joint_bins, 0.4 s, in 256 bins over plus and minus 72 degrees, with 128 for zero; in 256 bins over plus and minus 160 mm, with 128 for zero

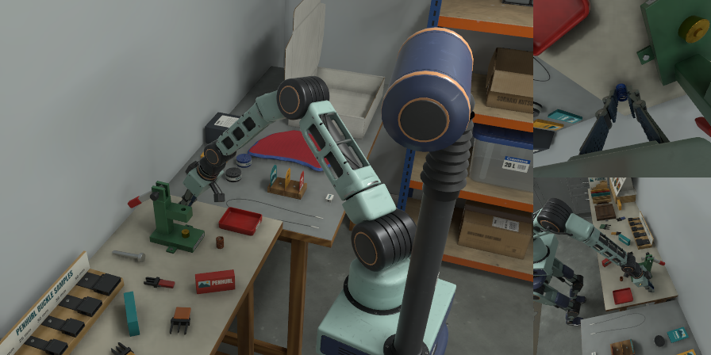R joints 29 51 15 90 -16 11 -2, 694 -189 31, 51 -5 -86, 10 100 1, 20. Torso joints 399. Base. Camera -209 946 1121, 40 -72 -57, -87 -49 1

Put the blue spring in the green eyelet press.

131 119 132 133 129 133 126 0 128 128 128 128
